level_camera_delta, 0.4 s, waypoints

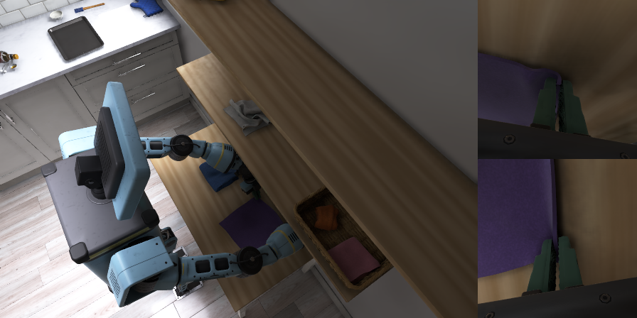R 211 1419 438, -17 96 22, 77 0 63, 6. L 75 1418 604, 28 89 -35, 78 0 63, 6. Base. Camera 2236, -1 87 50, 100 1 0

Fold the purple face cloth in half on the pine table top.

R496503496500500500495 L497502497500500500495 B500500500
